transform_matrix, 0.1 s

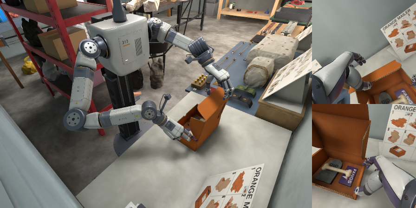R 552 -78 871, -3 51 -86, 100 0 -3, 76, tips 20 1 124, 25 92 125, 6 92 125, -10 41 65, -21 39 58. L 631 59 1071, 19 -10 -98, -98 -5 -19, 63, tips 14 -7 124, 24 -86 125, 6 -86 125, -10 -40 66, -21 -39 59. Base. Camera 901 -546 1555, -57 51 -65, 70 72 -5
right matrix: 0.015 0.999 -0.029 0.552 0.863 0.001 0.506 -0.078 0.506 -0.033 -0.862 0.871; gripper: 0.076; thumb: 0.020 0.001 0.124; index: 0.025 0.092 0.125; middle: 0.006 0.092 0.125; ring: -0.010 0.041 0.065; little: -0.021 0.039 0.058
left matrix: 0.030 -0.981 0.191 0.631 -0.994 -0.049 -0.098 0.059 0.106 -0.187 -0.977 1.071; gripper: 0.063; thumb: 0.014 -0.007 0.124; index: 0.024 -0.086 0.125; middle: 0.006 -0.086 0.125; ring: -0.010 -0.040 0.066; little: -0.021 -0.039 0.059
base: 0.000 0.000 0.000

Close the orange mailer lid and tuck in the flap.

right matrix: 0.023 0.999 -0.033 0.551 0.867 -0.004 0.498 -0.078 0.497 -0.040 -0.867 0.859; gripper: 0.074; thumb: 0.016 0.003 0.124; index: 0.023 0.092 0.125; middle: 0.006 0.091 0.125
left matrix: 0.049 -0.998 0.029 0.650 -0.991 -0.052 -0.125 0.054 0.127 -0.023 -0.992 1.058; thumb: 0.015 -0.008 0.124
